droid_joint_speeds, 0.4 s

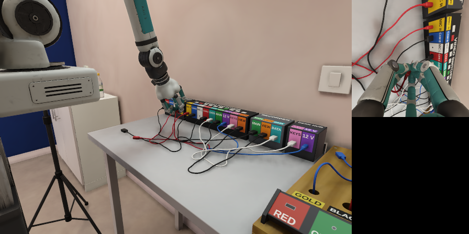R joints -6 30 134 4 -15 65, 548 49 115, 51 4 -86, 39 -90 20, 7, tips 0 -11 144, 10 -3 145, 5 8 145, -5 14 146, -13 -8 146. Torso joints 807. Base. Camera -31 -608 350, 62 72 -29, 75 -66 -3

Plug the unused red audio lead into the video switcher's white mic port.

[-0.04, 0.17, -0.09, 0.10, -0.30, 0.60, 1.00, 0.000, 0.000, 0.000, 0.000, 0.000, 0.000, 0.000, 0.000, 0.000, 0.000, 0.000, 0.000, 0.000, 0.000, 0.000, 0.000, 0.000, 0.000, 0.000]
